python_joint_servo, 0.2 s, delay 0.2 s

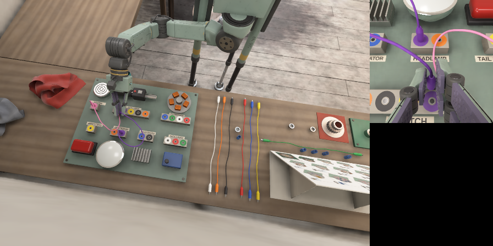R joints 111 73 -64 108 -94 75 -6, 610 -427 70, 70 -2 -72, -3 -100 -1, 12. Torso joints 566. Base. Camera 893 -151 772, -35 -1 -94, -12 99 4
arm.servo_j([1.934, 1.280, -1.119, 1.885, -1.640, 1.314, -0.112])
arm.gripper.move(0.012)
torso.move(0.566)
base.move(0.000, 0.000, 0.000)

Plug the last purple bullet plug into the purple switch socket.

arm.servo_j([1.939, 1.282, -1.117, 1.887, -1.636, 1.320, -0.113])
arm.gripper.move(0.009)
